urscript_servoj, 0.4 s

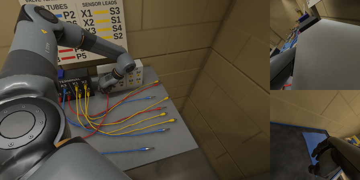R joints 101 128 -94 130 -108 103 -75, 347 -452 277, -1 1 -100, 3 -100 -1, 23, tips 17 27 123, 25 66 124, 6 66 125, -13 40 67. L joints 86 77 -120 85 -89 88 -14, 431 464 55, 1 13 -99, 80 -60 -6, 7, tips 16 -36 123, 25 -60 125, 6 -59 125, -13 -42 56. Torso joints 717. Base. Head 35 48. Camera 114 45 610, 55 38 -74, 57 -82 0
servoj([1.7658, 2.2326, -1.6484, 2.2664, -1.8869, 1.7900, -1.3171]) # right
rq_move(195) # right
set_thumb([0.017, 0.027, 0.123]) # right
set_index([0.025, 0.066, 0.124]) # right
set_middle([0.006, 0.066, 0.125]) # right
set_ring([-0.013, 0.040, 0.067]) # right
servoj([1.4956, 1.3418, -2.0889, 1.4766, -1.5518, 1.5294, -0.2504]) # left
rq_move(237) # left
set_thumb([0.016, -0.036, 0.123]) # left
set_index([0.025, -0.060, 0.125]) # left
set_middle([0.006, -0.059, 0.125]) # left
set_ring([-0.013, -0.042, 0.056]) # left
set_torso([0.717])
set_base([0.000, 0.000, 0.0000])
set_head([0.6118, 0.8388])

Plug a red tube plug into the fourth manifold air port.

servoj([1.7657, 2.2337, -1.6484, 2.2661, -1.8871, 1.7895, -1.3184]) # right
rq_move(196) # right
set_thumb([0.016, 0.027, 0.124]) # right
set_middle([0.006, 0.067, 0.124]) # right
servoj([1.4966, 1.3450, -2.0889, 1.4919, -1.5559, 1.5274, -0.2389]) # left
rq_move(255) # left
set_thumb([0.019, -0.051, 0.119]) # left
set_index([0.024, -0.052, 0.122]) # left
set_middle([0.006, -0.053, 0.122]) # left
set_ring([-0.013, -0.042, 0.059]) # left
set_base([0.000, 0.000, -0.0002])
set_head([0.6104, 0.8388])
